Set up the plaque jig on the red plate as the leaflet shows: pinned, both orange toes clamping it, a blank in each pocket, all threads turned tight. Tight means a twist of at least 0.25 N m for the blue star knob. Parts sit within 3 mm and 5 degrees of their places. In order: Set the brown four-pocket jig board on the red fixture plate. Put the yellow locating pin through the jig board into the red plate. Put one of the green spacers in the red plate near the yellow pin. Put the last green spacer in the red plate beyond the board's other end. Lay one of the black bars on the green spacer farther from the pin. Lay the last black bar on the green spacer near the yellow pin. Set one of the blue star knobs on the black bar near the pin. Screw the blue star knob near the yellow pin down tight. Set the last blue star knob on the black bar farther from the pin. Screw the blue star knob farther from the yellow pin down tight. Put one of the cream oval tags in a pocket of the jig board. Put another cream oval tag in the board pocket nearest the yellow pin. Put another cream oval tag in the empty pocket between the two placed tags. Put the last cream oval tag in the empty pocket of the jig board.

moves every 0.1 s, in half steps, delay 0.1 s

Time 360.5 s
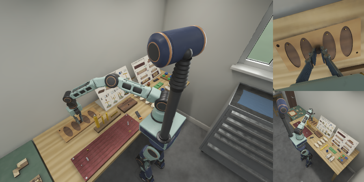C540 R374729415500600500565500576018e456627421

R500496500
R500484500
R500470500
R500462500
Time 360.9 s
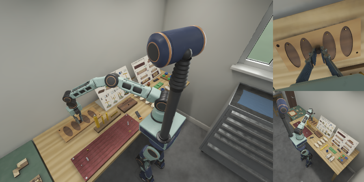C540 R374728415500600500565500576018e456626421

R500464500
R500476500
R500488500
hold
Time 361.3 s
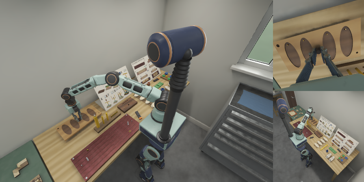C540 R374722415500600500565500576018e458622421

R500498500
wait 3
R502498500
hold
hold
R500496500
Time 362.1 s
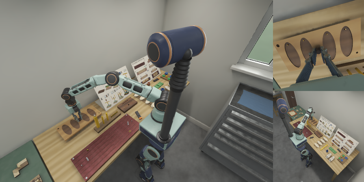C540 R374722415500600500565500576018e458622421

hold
R500484500
R502462500
R502436498
R504412497
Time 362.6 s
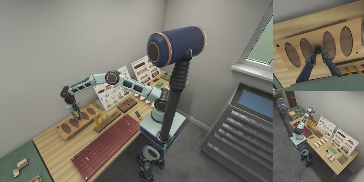C540 R375717415500600500565500576018e458620421

R506400497
R509396495
R513394492e523454497
R522396489e525452497
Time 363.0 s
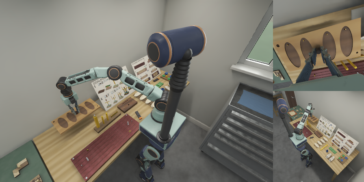C540 R376695413500600500565500576018e462610420

R533406482e533444496
R546416472e543434496
R564438462500502498500e555426495
R581468454e563426496
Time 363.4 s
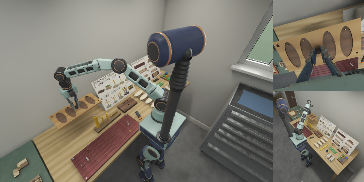C540 R384676409499600500565500576018e470598420

R588490447e568430493
R590498448500500498500e564438486
R590498448e563446482
R592498446500502498500e563450480
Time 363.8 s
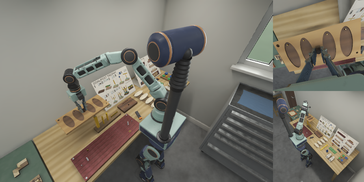C540 R403674398500600500566500575018e485582418

R590498448
R588498447
R588500447
R590502446
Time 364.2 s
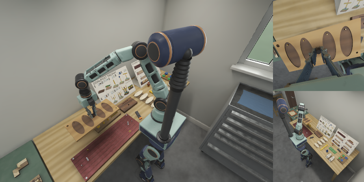C540 R423674386499600500567500575018e499571412

R583518451500502498500
R570546459
R550574470
R533588480
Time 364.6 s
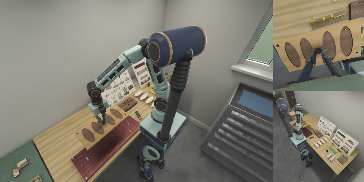C540 R440682376500600501567500574018e510565406

R520596487
R511598493
R506594497
R504592499
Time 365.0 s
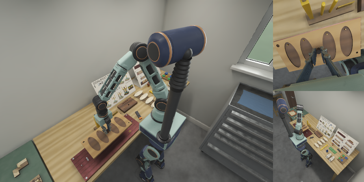C540 R444704374501600501567499574018e499570406

R502576498e443536500
R500556498
R498530500
R500510500
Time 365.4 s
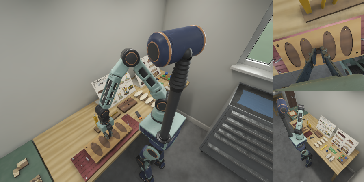C540 R444719374501600501567499574018e487578406

hold
hold
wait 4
R503496494498500502500
R506496489
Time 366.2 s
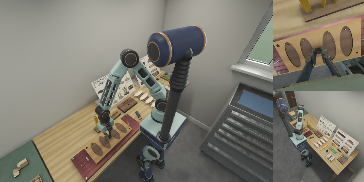C540 R444720374500600501567499574018e486579406

hold
hold
hold
R500496500
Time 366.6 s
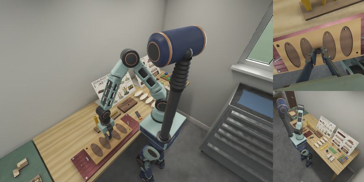C540 R445720372500600500567500574018e486578405

hold
hold
hold
R500502498
R500506498500502500500
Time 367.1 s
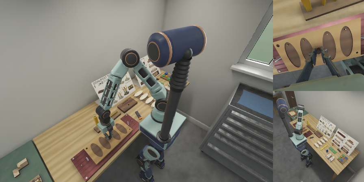C540 R445720372500600500567500574018e486578405

R500510498
R502510500
R502512500
R502514500
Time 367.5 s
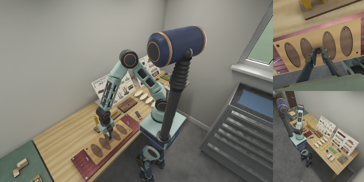C540 R445722372500600500568500573018e485579404

R500508500
hold
R500500500
hold
R500502500500500500515
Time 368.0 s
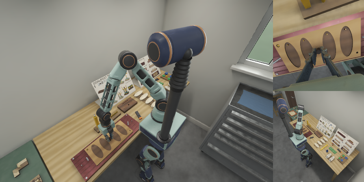C540 R445724372500600500568500573018e483580404

R500500500
hold
R500498500
hold
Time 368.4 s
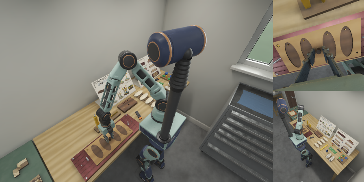C540 R445724372500600500568500573033e483580404

hold
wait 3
R500478500
R502452502
R506424517
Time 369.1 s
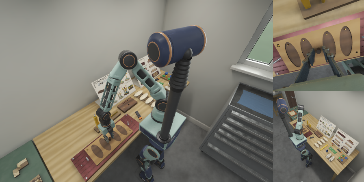C540 R445722372500600500568500573034e484579404

R509410536
R517416567
R524434594
R529460613
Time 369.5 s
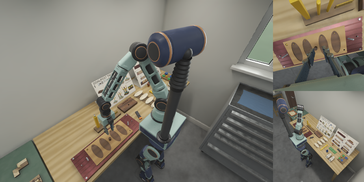C540 R447704380499600500568501573034e501569409

R532480621
R534492626e547490525
R536498624e537494525
R542500623e534496521
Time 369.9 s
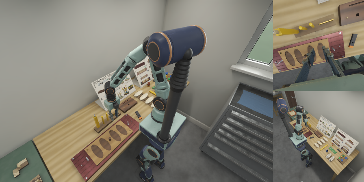C540 R453698405499600499568501573034e516565413

R547500617502500498500e532498516
R555498616
R559498613
R566500610502500498500
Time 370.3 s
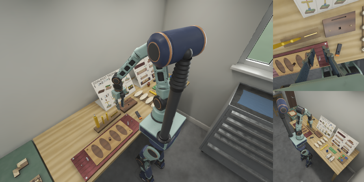C540 R463698432499600499568501573034e523564417

R570500608
R575500603
R579500599
R582500596
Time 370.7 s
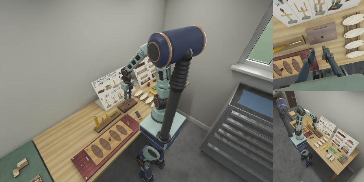C540 R478698456499600499568501574034e529564421

R584500596e530506530
R586498596e533510537
R586500594
R586500594
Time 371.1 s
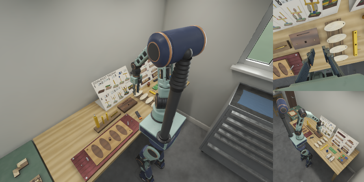C540 R497698477499600499568501574034e536565428

R584500594
R586500594
R586500594
R586498594
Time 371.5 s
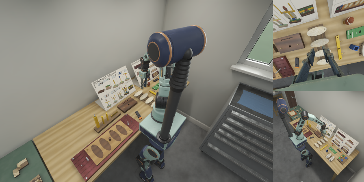C540 R515698498499600499568501574034e543569437

R584498594
R584500594e541540552
R584500596
R588500597
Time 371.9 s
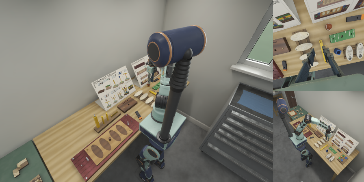C540 R534698519499600499568501574034e551577448

R582500592
R577500585
R569500576
R551500557
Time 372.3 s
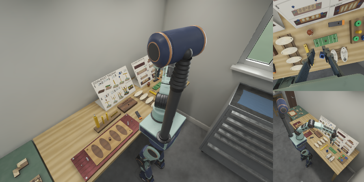C540 R552698539499600499568501574034e559589460

R535500539
R516500518
hold
hold
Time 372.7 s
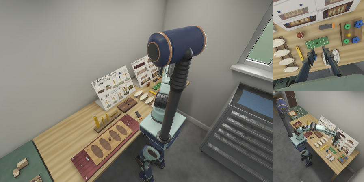C540 R561698548500600500568501574034e562596466

hold
hold
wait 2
R498498502
hold
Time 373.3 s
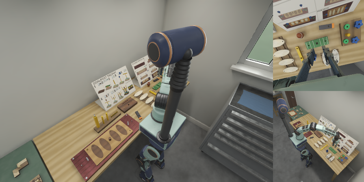C540 R560698548500600500568500574034e562595465

hold
hold
B499498500
B499494500
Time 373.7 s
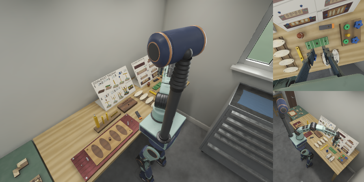C540 R560698548500600500568500574034e561595465

B499489500
B499483500
B499478500
B499473499
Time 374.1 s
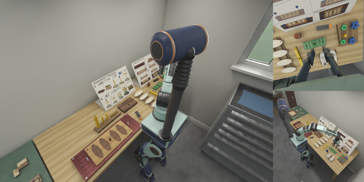C540 R564698552500600500568500574034e565595468

B499470499
B498467500
B498465500
B498465499
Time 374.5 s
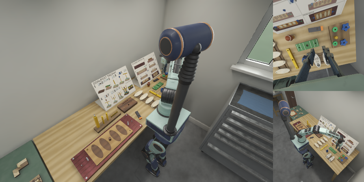C540 R574698562500600500568500573034e574595478

B498465499
B498466500
B498469500
B498472500
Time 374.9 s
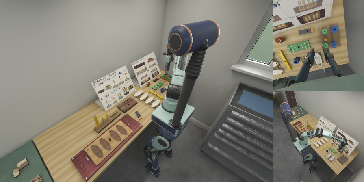C540 R585698572500600500568500573034e585595488

B499476500
B499481500
B499486499
B499491499
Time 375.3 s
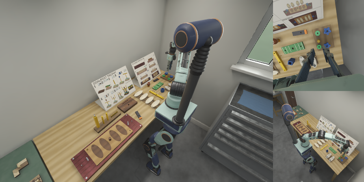C540 R592698579500600500568500573034e593595496

hold
hold
R493512495
R489530494
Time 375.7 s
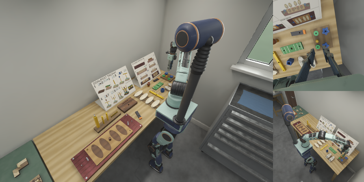C540 R594698580500600500568500573034e595596497

R491552495
R496562499
R498554500
R498538500
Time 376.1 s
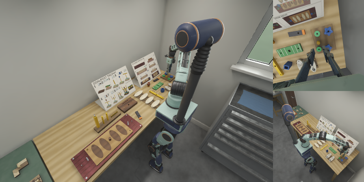C540 R592709579500600500568500573034e594598500

R500518500
hold
hold
R500500500
hold
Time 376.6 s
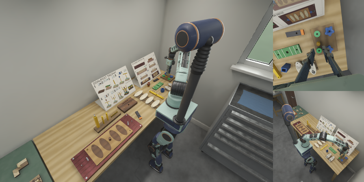C540 R592713579500600500568500573034e595600501

hold
R495510507
R490522513
R490528515
R492528513
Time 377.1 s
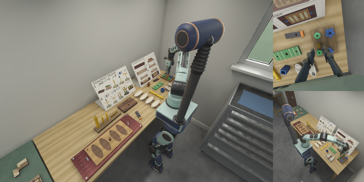C540 R591716581500600500568500573034e594603503

R495528507
R498528502
R500526500
R502522500
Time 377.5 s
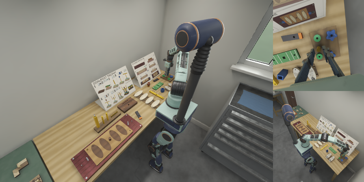C540 R590722582500600500568500573034e593607506

R502514500
hold
R500500500
R500500500500500500466
hold
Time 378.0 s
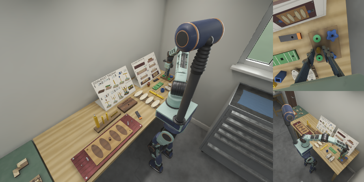C540 R590725582500600500568500573034e593609506

hold
hold
hold
hold
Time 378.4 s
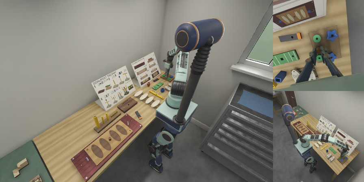C540 R590725582500600500568500573017e593609506

R500498500
R500490500
R500484500
R500480500
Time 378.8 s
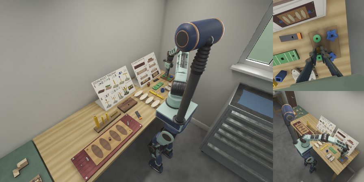C540 R590723582500600500568500573017e593608506

R500478500
R500476500
R500476500
R498486500
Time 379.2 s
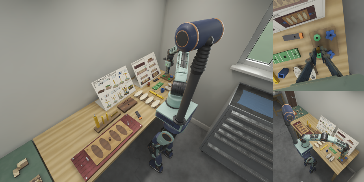C540 R590718582500600500568500573017e593606505

hold
R500500500
hold
hold
hold
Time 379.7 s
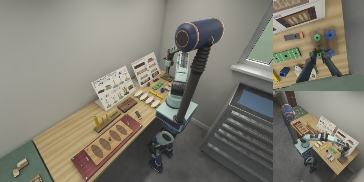C540 R590717582500600500568500573017e593605504

R496478497
R491458491500498500500
R470446466500492500500
R448452438500488500500
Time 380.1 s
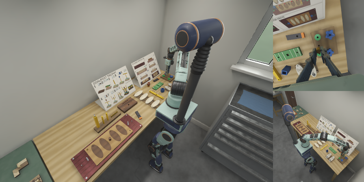C540 R589713582500600501568500574017e593602502

R430464418500486498500e479428447
R421482409498484500500
R418494406496484499500
R418498406496484499500
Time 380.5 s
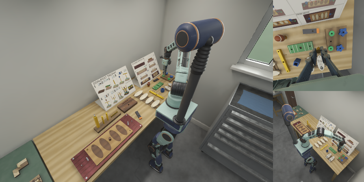C540 R575705565500600502560498580017e588586491

R418500406498484502500
R418500404498482502500
R418500404498482500500
R420500406498484500500
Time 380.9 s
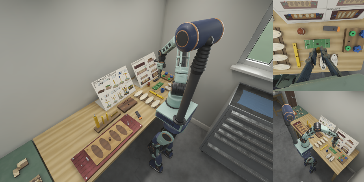C540 R557704544500600501549499587017e580576480

R418500406498484502500
R418500406498484502500
R420502406498484500500
R418502406500484500500e472486468
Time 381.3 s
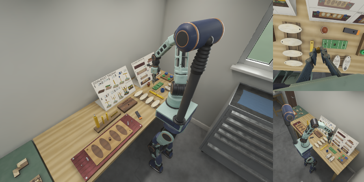C540 R539704523500600501538499593017e572570471

R420500406500484502500
R418500406498482502500
R418500406498482500500
R418500406498484500500
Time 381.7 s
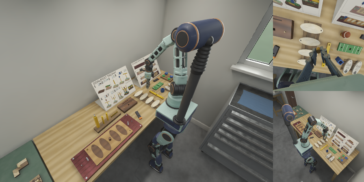C540 R522704502500600501525499597017e565567464

R420500404498484502500
R425500401498484502500
R427500397498482502500
R435500396500482502500
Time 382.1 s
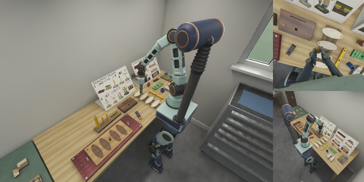C540 R504704480501600501513499599017e557567459

R442502389500484502500
R447500384498484502500
R455500383498484500500
R463500384498482500500
